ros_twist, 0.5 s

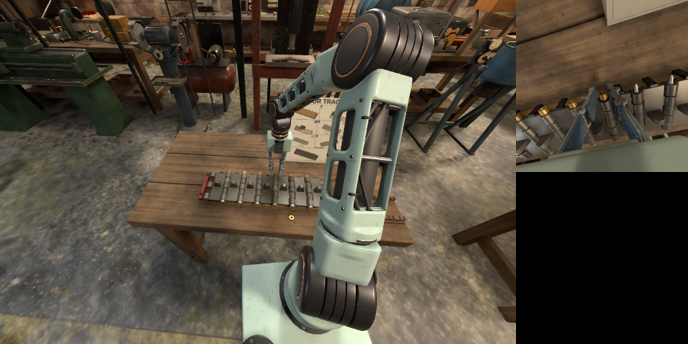R 488 12 53, -14 2 -99, -15 -99 0, 24. Base. Camera -2 129 641, 64 -5 -77, -8 -100 0

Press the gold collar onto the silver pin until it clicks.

twist: {linear: {x: -0.005, y: 0.001, z: 0.028}, angular: {x: -0.07, y: -0.46, z: 0.00}}
gripper: {position: 0.009}
cmd_vel: {linear: {x: 0.000, y: 0.000}, angular: {z: 0.000}}
